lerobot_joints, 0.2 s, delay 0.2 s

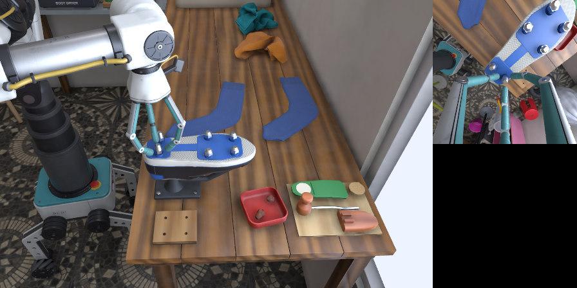R joints 34 104 -24 112 -77 90 -82, 373 -455 180, 0 0 -100, 12 -99 0, 30, tips 0 -22 199, 19 11 200, -18 11 199. Torso joints 274. Base. Camera 384 -1011 710, 16 70 -70, 98 -21 1
{"j1.pos": 34.4, "j2.pos": 104.2, "j3.pos": -24.1, "j4.pos": 112.0, "j5.pos": -76.8, "j6.pos": 89.8, "j7.pos": -81.5, "grip.pos": 17, "thumb_x.pos": 0.0, "thumb_y.pos": -21.5, "thumb_z.pos": 199.4, "index_x.pos": 18.7, "index_y.pos": 10.5, "index_z.pos": 199.7, "middle_x.pos": -18.4, "middle_y.pos": 10.8, "middle_z.pos": 199.3, "t1.pos": 273.8, "forward.pos": 0.0, "left.pos": 0.0, "turn_left.pos": 0.0}

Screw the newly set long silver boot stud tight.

{"j1.pos": 38.0, "j2.pos": 102.1, "j3.pos": -27.2, "j4.pos": 112.0, "j5.pos": -78.6, "j6.pos": 91.1, "j7.pos": -137.5, "grip.pos": 15, "thumb_x.pos": 0.0, "thumb_y.pos": -18.5, "thumb_z.pos": 199.4, "index_x.pos": 15.7, "index_y.pos": 9.5, "index_z.pos": 199.8, "middle_x.pos": -16.4, "middle_y.pos": 9.8, "middle_z.pos": 199.3, "t1.pos": 273.8, "forward.pos": 0.0, "left.pos": 0.0, "turn_left.pos": 0.0}
